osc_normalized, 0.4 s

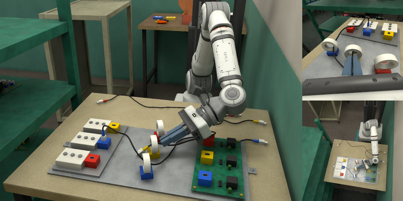R 679 -47 54, 41 -79 -46, -89 -46 0, 3. Base. Camera 1337 72 519, -87 -21 -45, -23 97 0

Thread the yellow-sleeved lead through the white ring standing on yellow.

[0.010, -0.033, -0.015, 0.032, 0.022, -0.012, 1.00, 0.000, 0.000, 0.000]
